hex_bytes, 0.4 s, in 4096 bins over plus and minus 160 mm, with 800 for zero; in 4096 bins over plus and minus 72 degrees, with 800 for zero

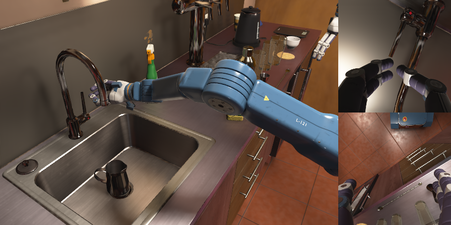R 651 434 1065, 0 100 0, -92 0 -38, 126, tips 0 -75 146, 12 74 147, -12 74 147. L -267 484 843, -90 24 38, -31 27 -91, 5, tips 0 12 145, 12 -10 146, -12 -10 146. Camera 1566, -1 56 83, 100 1 0

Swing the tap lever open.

80080080080080080000080080080080080080080080080070279386D8367B1A15F31800800800800800800800800800
